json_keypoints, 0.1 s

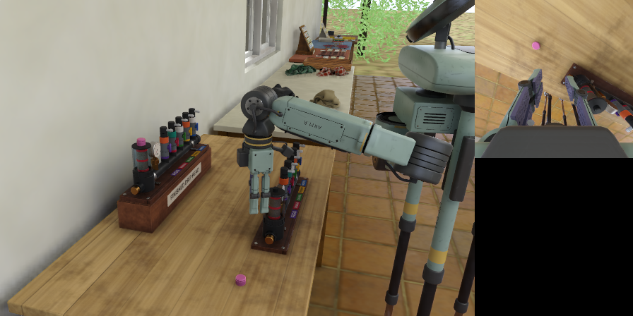R 610 279 990, 0 -1 -100, 33 -94 0, 42. Base. Camera 559 1189 1459, 10 -93 -36, -99 -12 2
{"arm": {"points": [610.4, 279.5, 1110.4, 599.6, 308.1, 990.3, 620.1, 249.4, 990.6]}, "base": [0.0, 0.0, 0.000]}

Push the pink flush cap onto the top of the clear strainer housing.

{"arm": {"points": [626.5, 325.3, 1078.4, 614.4, 354.3, 958.5, 637.9, 296.7, 958.3]}, "base": [0.0, 0.2, 0.000]}
